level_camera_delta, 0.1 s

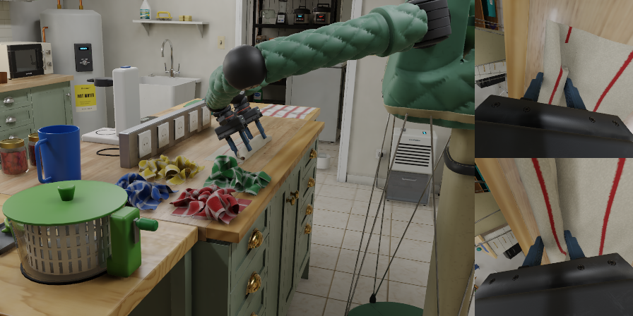R 97 462 1858, 49 86 -16, -81 52 27, 41. L 32 462 1668, 49 86 -17, -81 52 28, 41. Base. Camera 1400, 1 28 96, 100 -2 0

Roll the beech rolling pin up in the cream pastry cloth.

R500501500501500502498 L500500501500500501498 B500500500
